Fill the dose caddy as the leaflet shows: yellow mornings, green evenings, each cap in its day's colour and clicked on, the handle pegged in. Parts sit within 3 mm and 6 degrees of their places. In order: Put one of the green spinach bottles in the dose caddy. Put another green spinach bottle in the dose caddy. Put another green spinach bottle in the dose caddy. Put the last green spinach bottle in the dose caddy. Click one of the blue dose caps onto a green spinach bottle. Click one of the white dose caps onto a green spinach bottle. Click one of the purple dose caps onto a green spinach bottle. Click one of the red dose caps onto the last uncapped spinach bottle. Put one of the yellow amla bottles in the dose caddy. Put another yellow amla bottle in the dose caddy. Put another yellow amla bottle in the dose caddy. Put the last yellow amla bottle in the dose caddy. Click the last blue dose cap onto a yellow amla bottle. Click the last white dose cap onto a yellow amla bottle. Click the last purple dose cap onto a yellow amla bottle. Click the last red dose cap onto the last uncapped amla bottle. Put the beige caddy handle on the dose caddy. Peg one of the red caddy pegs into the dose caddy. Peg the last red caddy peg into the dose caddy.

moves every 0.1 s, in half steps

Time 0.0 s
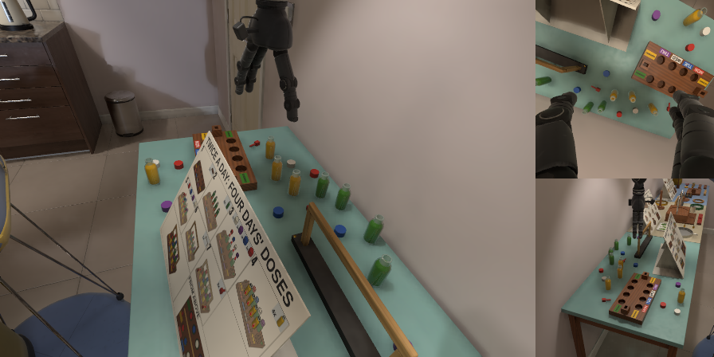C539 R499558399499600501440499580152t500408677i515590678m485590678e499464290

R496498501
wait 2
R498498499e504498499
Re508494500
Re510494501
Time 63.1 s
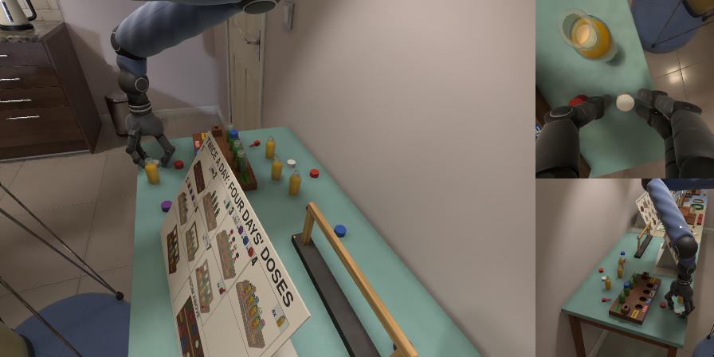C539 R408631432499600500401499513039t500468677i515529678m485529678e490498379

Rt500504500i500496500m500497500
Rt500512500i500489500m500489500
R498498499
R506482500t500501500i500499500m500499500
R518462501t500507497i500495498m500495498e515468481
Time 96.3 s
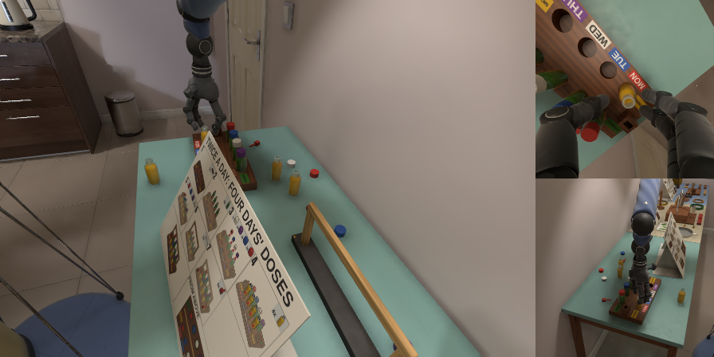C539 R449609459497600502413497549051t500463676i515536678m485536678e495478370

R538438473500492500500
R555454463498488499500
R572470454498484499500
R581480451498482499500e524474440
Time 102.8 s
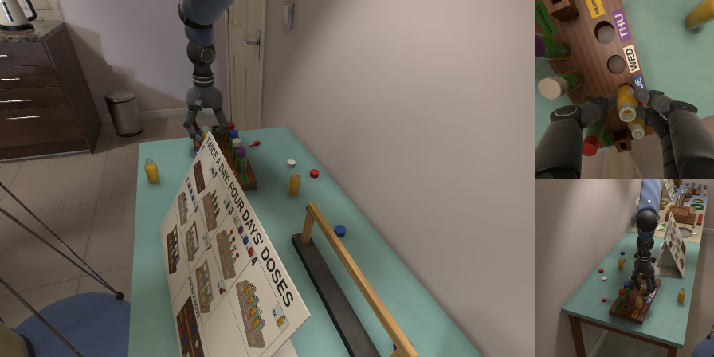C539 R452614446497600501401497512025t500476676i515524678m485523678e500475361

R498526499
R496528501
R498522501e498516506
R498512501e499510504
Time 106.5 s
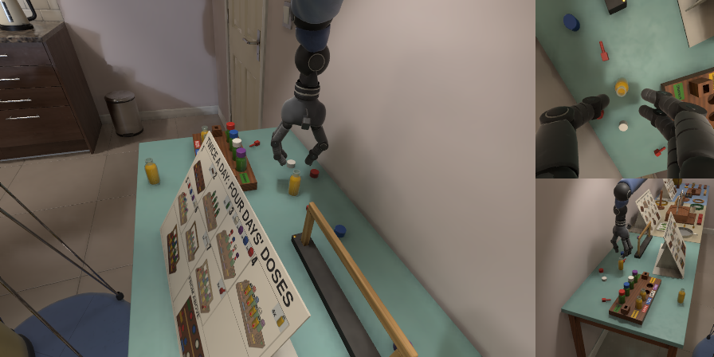C539 R523604405499600501401499512050t500463676i515536678m485536678e513465309

R505506497
hold
hold
hold
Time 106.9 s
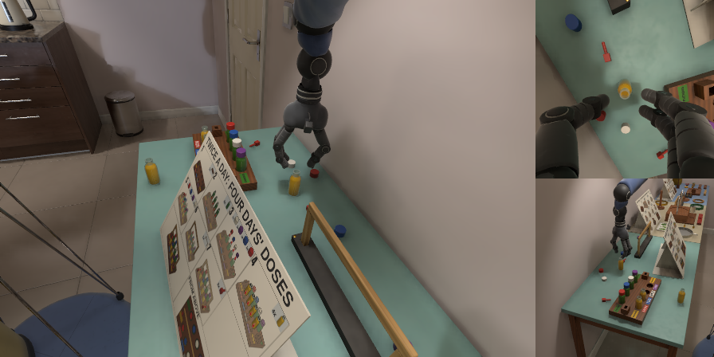C539 R524605405500600500401500512050t500463676i515536678m485536678e513465309

R498518499t500502500i500497500m500498500
R498540499t500504500m500497500
R498560499t500502500m500498500
R499566502t500505499i500496499m500496499
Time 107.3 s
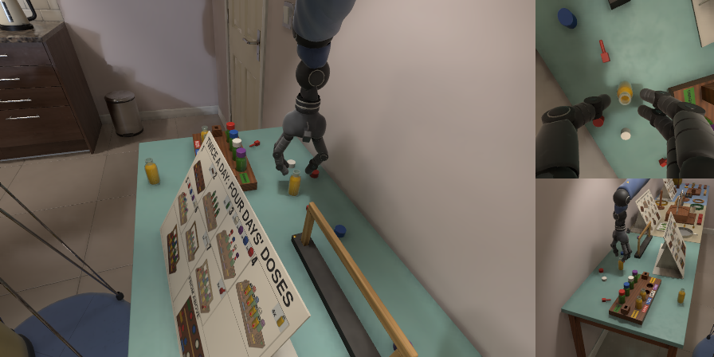C539 R525613405499600500401499512045t500466676i515534678m485534678e513470311

R500556500t500499500i500499500m500500501e504538517
R498534499i500501500e502522509
R498512501m500501501
hold
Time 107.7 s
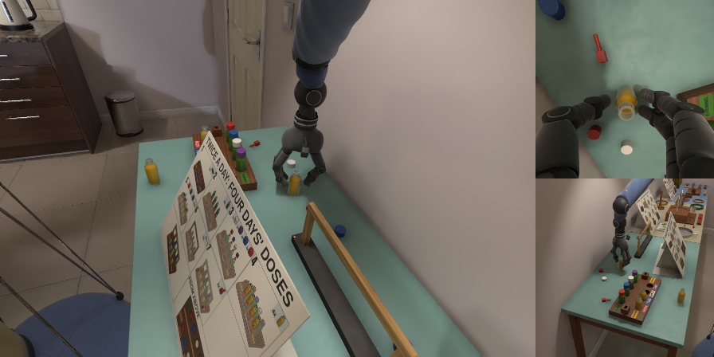C539 R525623404499600500401499512046t500465676i515533678m485533679e514476313

hold
R498496499
hold
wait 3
R498494499
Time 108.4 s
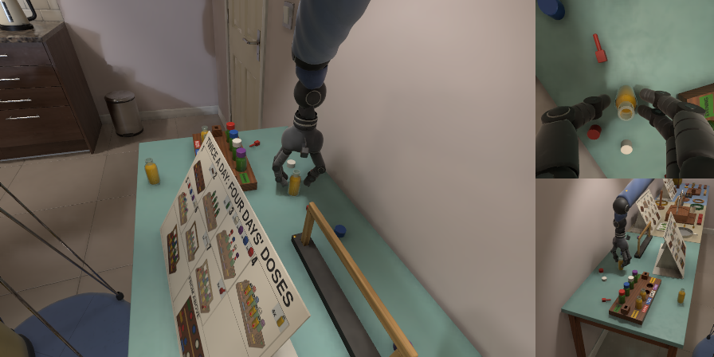C539 R525622404500600500401500512046t500465676i515534678m485533679e514475313

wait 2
R496498501
Rt500507500i500492500m500490499
Rt500511500i500489500m500488499
Rt500511500i500489500m500494499
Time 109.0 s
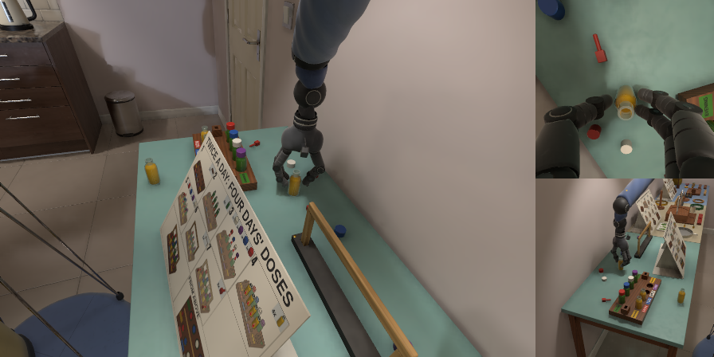C539 R525622404500600500401500512035t500471676i515528678m485527678e514475313

Rt500504500i500495500m500495500
Rt500502499i500498499m500498499
Rt500509497i500493498m500492498
Rt500514495i500490497m500490497
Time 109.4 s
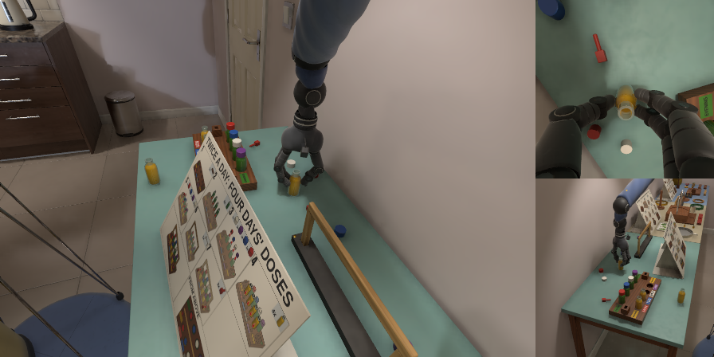C539 R525622404500600500401500512028t500474676i515525678m485523678e514475313

Ri500490497
R494486500i500490496
R487468503t500514495i500488496m500490497
R470446511
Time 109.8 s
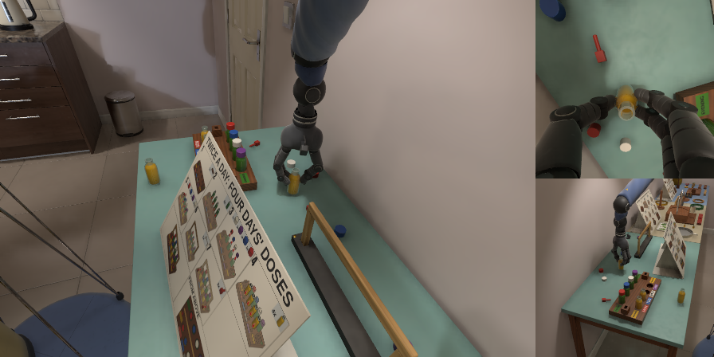C539 R524620405500600500401500512026t500475676i515524678m485522677e514474312

R446430517
R426426524t500516494i500487496m500488496e494460509
R417430526t500517494i500486496m500487496e492460514
R414434527e493468521
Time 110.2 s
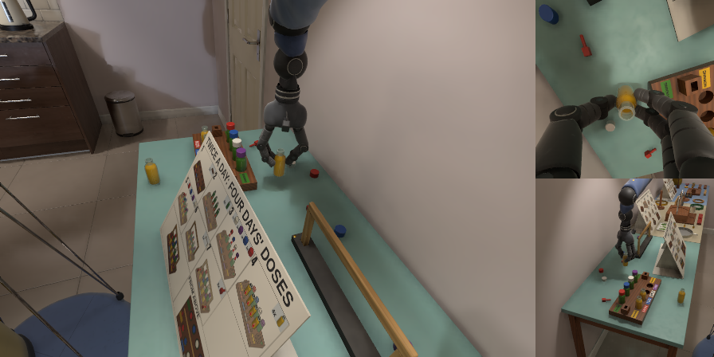C539 R510605409500600501401500512025t500475676i515524678m485522677e512465313

R414438527e492468525
R410444530m500488496e492474531
R407452532e490478537
R404464535e490488545
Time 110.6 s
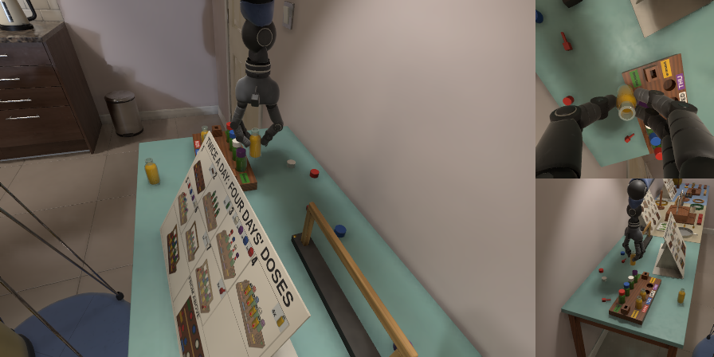C539 R491593415500600501401500512025t500476676i515524678m485522677e510458319

R401480538t500515495i500487496e490498555
R402500543e489508565
R406522544e487518575
R412542543m500489497e486532577
